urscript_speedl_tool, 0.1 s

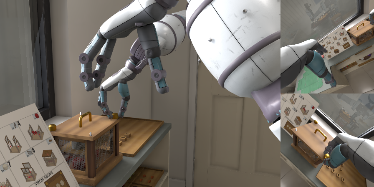R -91 355 1219, 4 100 -1, -99 4 9, 17, tips 21 38 153, 34 75 155, 9 77 154. L -26 132 665, 0 100 -1, 94 0 -33, 119, tips 21 14 152, 30 -130 154, 6 -130 154. Base. Camera 543, 0 23 97, 100 0 0

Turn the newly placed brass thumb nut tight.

speedl(in_tool([0.004, 0.000, -0.007, -0.06, 0.09, 1.92]), a=5) # right
rq_move(250) # right
set_thumb([0.000, 0.000, 0.000]) # right
set_index([0.000, 0.000, 0.000]) # right
set_middle([0.000, 0.000, 0.000]) # right
speedl(in_tool([0.000, 0.000, 0.000, 0.00, 0.00, 0.00]), a=5) # left
rq_move(0) # left
set_thumb([0.000, 0.000, 0.000]) # left
set_index([0.000, 0.000, 0.000]) # left
set_middle([0.000, 0.000, 0.000]) # left
set_base([0.000, 0.000, 0.00])
